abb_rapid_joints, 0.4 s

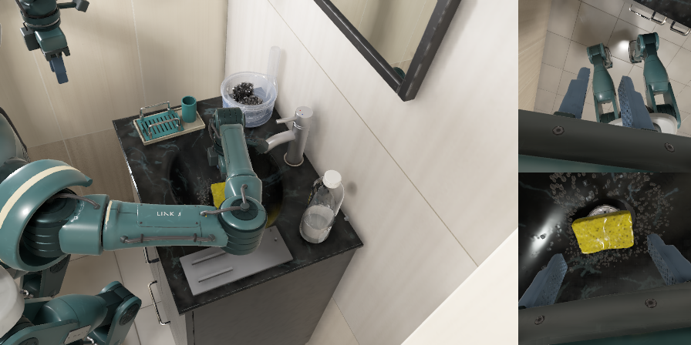R joints 79 55 -89 96 -97 83 -95, 474 -290 817, -1 0 -100, -69 -72 1, 92. L joints 118 27 -84 111 -59 98 -118, 330 60 1081, 0 0 -100, -43 -90 0, 34. Torso joints 325. Base. Camera -149 -677 1758, 57 27 -78, 52 -85 9
T_ROB_R: MoveAbsJ [79.3,55.3,-89.0,96.3,-96.5,83.4,-94.8], vmax, fine, tool0;
T_ROB_R: g_MoveTo 92.3;
T_ROB_L: MoveAbsJ [118.2,27.3,-83.6,110.9,-59.2,98.5,-117.9], vmax, fine, tool0;
T_ROB_L: g_MoveTo 33.8;
Set_torso [324.8];
Set_base [0.0,0.0,0.0];

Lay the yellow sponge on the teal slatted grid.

T_ROB_R: MoveAbsJ [77.6,54.8,-89.6,95.6,-97.9,81.5,-94.9], vmax, fine, tool0;
Set_base [0.0,-0.1,0.0];
